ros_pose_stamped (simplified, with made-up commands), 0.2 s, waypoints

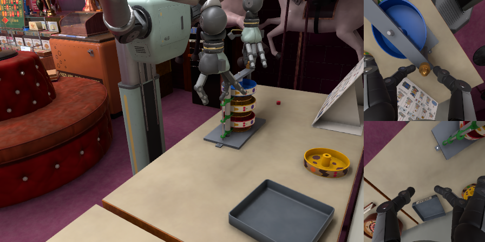R 513 -318 1047, -1 0 -100, 51 86 -1, 41, tips 0 -30 145, 23 102 129, 0 29 147, -23 98 133. L 471 54 1062, 0 -5 -100, -70 72 -4, 36, tips 0 28 145, 23 -101 131, 0 -26 147, -23 -103 129. Base. Camera 942 -1075 1385, -54 73 -43, 82 57 -6
right_pose: {position: {x: 0.5127, y: -0.3180, z: 1.0468}, orientation: {x: -0.266, y: -0.964, z: 0.002, w: 0.005}}
right_gripper: {position: 0.0408}
right_thumb: {thumb_x: 0.0000, thumb_y: -0.0298, thumb_z: 0.1450}
right_index: {index_x: 0.0230, index_y: 0.1024, index_z: 0.1293}
right_middle: {middle_x: 0.0000, middle_y: 0.0287, middle_z: 0.1467}
right_ring: {ring_x: -0.0230, ring_y: 0.0982, ring_z: 0.1330}
left_pose: {position: {x: 0.4714, y: 0.0541, z: 1.0617}, orientation: {x: 0.375, y: -0.927, z: 0.024, w: 0.009}}
left_gripper: {position: 0.0364}
left_thumb: {thumb_x: 0.0000, thumb_y: 0.0278, thumb_z: 0.1449}
left_index: {index_x: 0.0230, index_y: -0.1007, index_z: 0.1310}
left_middle: {middle_x: 0.0000, middle_y: -0.0262, middle_z: 0.1466}
left_ring: {ring_x: -0.0230, ring_y: -0.1031, ring_z: 0.1288}
base: {forward: 0.0000, left: 0.0000, turn_left: 0.000}

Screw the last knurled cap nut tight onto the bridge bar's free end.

right_pose: {position: {x: 0.5124, y: -0.3181, z: 1.0468}, orientation: {x: -0.268, y: -0.964, z: 0.002, w: 0.005}}
right_gripper: {position: 0.0410}
right_thumb: {thumb_x: 0.0000, thumb_y: -0.0299, thumb_z: 0.1442}
right_index: {index_x: 0.0230, index_y: 0.1023, index_z: 0.1294}
right_middle: {middle_x: 0.0000, middle_y: 0.0291, middle_z: 0.1462}
right_ring: {ring_x: -0.0230, ring_y: 0.1019, ring_z: 0.1294}
left_pose: {position: {x: 0.4711, y: 0.0541, z: 1.0612}, orientation: {x: 0.373, y: -0.927, z: 0.025, w: 0.009}}
left_gripper: {position: 0.0366}
left_thumb: {thumb_x: 0.0000, thumb_y: 0.0283, thumb_z: 0.1448}
left_index: {index_x: 0.0230, index_y: -0.1034, index_z: 0.1284}
left_middle: {middle_x: 0.0000, middle_y: -0.0265, middle_z: 0.1463}
left_ring: {ring_x: -0.0230, ring_y: -0.1026, ring_z: 0.1295}
base: {forward: 0.0002, left: -0.0002, turn_left: 0.000}
